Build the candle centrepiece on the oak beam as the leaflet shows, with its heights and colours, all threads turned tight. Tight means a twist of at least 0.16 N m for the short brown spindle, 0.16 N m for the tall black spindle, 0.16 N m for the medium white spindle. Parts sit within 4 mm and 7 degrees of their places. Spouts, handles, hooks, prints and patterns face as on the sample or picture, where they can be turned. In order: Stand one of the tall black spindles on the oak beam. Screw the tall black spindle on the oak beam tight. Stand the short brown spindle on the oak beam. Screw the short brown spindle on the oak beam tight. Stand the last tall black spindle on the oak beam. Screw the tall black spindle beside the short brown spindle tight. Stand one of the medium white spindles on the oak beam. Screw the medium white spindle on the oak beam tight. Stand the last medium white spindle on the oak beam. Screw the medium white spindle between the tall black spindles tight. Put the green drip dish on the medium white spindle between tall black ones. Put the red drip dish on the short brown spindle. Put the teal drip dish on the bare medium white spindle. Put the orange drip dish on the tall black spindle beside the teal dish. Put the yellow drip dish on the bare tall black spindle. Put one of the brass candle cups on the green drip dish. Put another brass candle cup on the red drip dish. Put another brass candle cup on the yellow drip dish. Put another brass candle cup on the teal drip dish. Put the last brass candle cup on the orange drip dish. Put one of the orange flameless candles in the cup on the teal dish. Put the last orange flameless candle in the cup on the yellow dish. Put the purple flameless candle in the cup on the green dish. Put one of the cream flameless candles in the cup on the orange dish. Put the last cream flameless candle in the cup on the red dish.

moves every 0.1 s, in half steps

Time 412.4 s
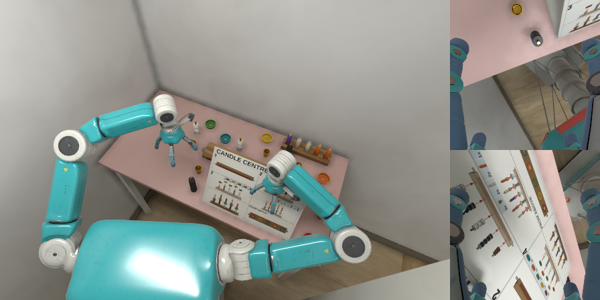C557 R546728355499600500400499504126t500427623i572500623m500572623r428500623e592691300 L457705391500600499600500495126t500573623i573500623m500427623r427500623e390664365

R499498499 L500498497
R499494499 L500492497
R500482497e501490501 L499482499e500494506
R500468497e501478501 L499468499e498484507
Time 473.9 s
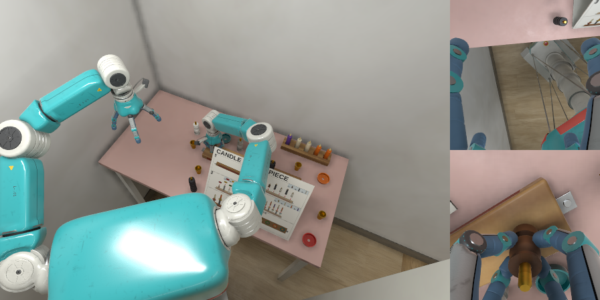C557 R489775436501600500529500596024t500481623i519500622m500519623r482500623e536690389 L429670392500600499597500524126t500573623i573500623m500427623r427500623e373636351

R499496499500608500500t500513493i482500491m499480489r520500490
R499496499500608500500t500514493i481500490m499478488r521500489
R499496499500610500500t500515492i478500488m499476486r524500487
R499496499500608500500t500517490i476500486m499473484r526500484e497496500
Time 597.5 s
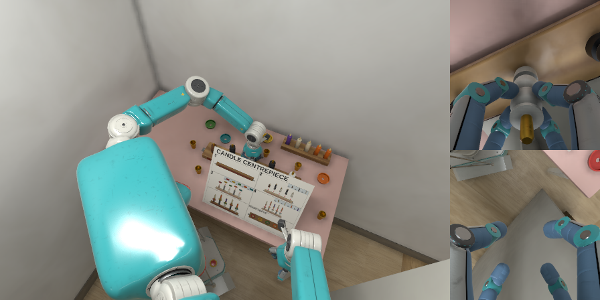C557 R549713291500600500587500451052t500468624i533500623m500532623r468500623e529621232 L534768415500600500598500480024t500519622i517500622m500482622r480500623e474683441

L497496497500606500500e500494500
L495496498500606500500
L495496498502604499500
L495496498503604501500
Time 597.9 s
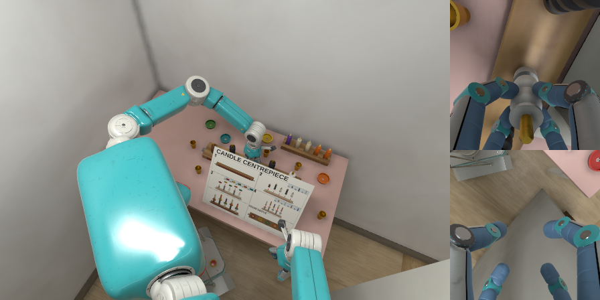C557 R550713291500600500587500451052t500468624i533500623m500532623r468500623e529621232 L534768415500600500556500417023t500519622i517500622m500482622r480500623e474683441

L495496498501606502500
L495496498500606500500
L493496498500604500500m499527484r529500482
L494496500502604499500m499527484
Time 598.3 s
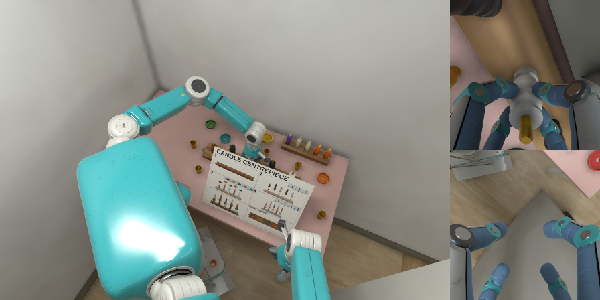C557 R549713291500600500587500451052t500468624i533500623m500532623r468500623e529621232 L534768415500600500481500402023t500518622i517500622m500481622r480500623e474683441

L494496500503604501500m499527484
L494496500503604501500m499527483
L494496500500604500500t500482490m499527483
L494496502500604500500m499527483
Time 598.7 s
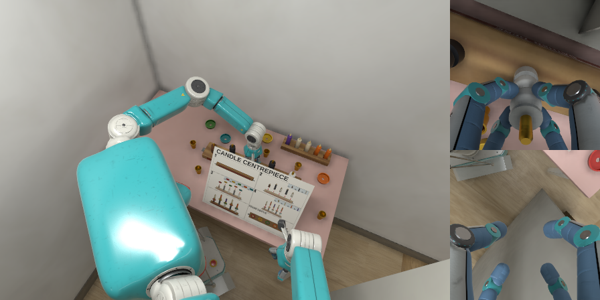C557 R549713291500600500587500451052t500468624i533500623m500532623r468500623e529621232 L534768415500600500417500444023t500518622i517500622m500481623r480500623e473684441

L494496502501604502500m498527483
L494496502503604501500m498527483
L496496501502598499500m498527483
L496496501500562500500m498527483
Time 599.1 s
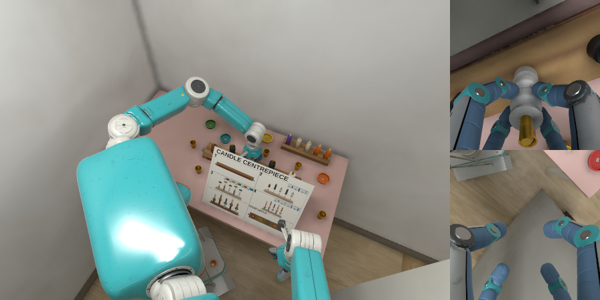C557 R549713291500600500587500451052t500468624i533500623m500532623r468500623e529621232 L533768415500600500400500508023t500518622i517500622m500481623r480500623e473684441

Lm498527483
Lt500484492i477500487m498525486r527500485
Lt500482490i475500484m498527483r529500482
Lt500486493i480500489m498521488r523500488
Lt500495498i493500497m499508497r508500497
L497496503500496500500t500501500i501500500m500499500r499500500
